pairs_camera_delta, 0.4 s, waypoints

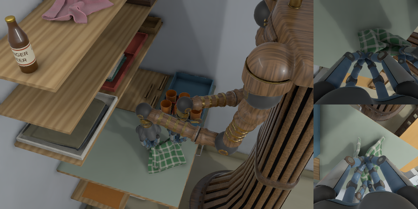R 106 191 1792, -11 67 73, -59 55 -59, 4, tips 0 -12 180, 10 -1 177, 1 11 180, -14 1 180. L -28 211 1775, 12 64 76, 59 -66 46, 5, tips 0 12 179, 11 -2 179, 3 -13 180, -8 1 180. Base. Camera 1594, -2 -68 -74

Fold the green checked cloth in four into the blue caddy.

R: position x=-29 y=-37 z=-31 rotation rx=+4.1 ry=-13.0 rz=-2.3 grip=-4 thumb thumb_x=+0 thumb_y=+25 thumb_z=-17 index index_x=-28 index_y=+1 index_z=-21 middle middle_x=-1 middle_y=-36 middle_z=-26 ring ring_x=+34 ring_y=-1 ring_z=-24 | L: position x=-34 y=-20 z=-45 rotation rx=+4.4 ry=-11.6 rz=-4.0 grip=-5 thumb thumb_x=+0 thumb_y=-23 thumb_z=-15 index index_x=-32 index_y=+2 index_z=-23 middle middle_x=-3 middle_y=+35 middle_z=-25 ring ring_x=+34 ring_y=-1 ring_z=-26 | base forward=+0 left=+0 turn_left=+0.0
